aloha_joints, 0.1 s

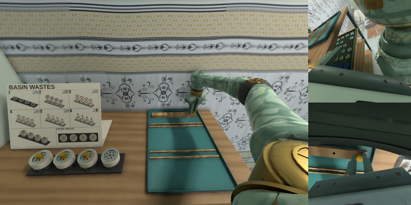R joints 96 73 -100 53 125 -91 28, 463 -657 40, 0 0 -100, -36 -93 0, 19. L joints 6 20 -21 118 -137 112 -156, 272 37 -18, -35 -82 -45, -53 57 -63, 110. Torso joints 250. Base. Head -43 33. Camera 169 -61 505, 61 -57 -54, -68 -73 0
[0.102, 0.345, -0.374, 2.065, -2.395, 1.952, -2.718, 1.00, 1.672, 1.273, -1.745, 0.932, 2.179, -1.594, 0.483, 0.17, 0.250, 0.000, 0.000, 0.000, -0.749, 0.575]

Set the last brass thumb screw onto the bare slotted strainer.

[0.102, 0.346, -0.374, 2.066, -2.395, 1.952, -2.719, 1.00, 1.699, 1.285, -1.736, 0.950, 2.176, -1.632, 0.508, 0.10, 0.250, 0.000, 0.000, 0.000, -0.749, 0.576]
